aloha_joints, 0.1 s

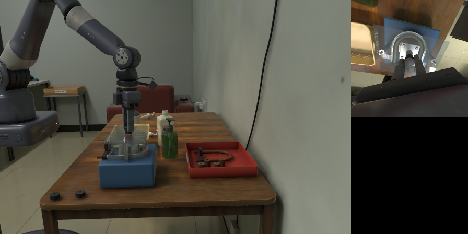R joints 18 45 82 -3 55 -45, 514 -158 178, -4 -3 -100, 47 -88 1, 27. Torso joints 537. Base. Camera 650 -1049 414, 2 97 -23, 100 -3 -2
[0.319, 0.780, 1.433, -0.045, 0.955, -0.784, 0.24, 0.537, 0.000, 0.000, 0.000]

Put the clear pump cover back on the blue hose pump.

[0.319, 0.787, 1.426, -0.042, 0.965, -0.785, 0.38, 0.537, 0.000, 0.000, 0.000]
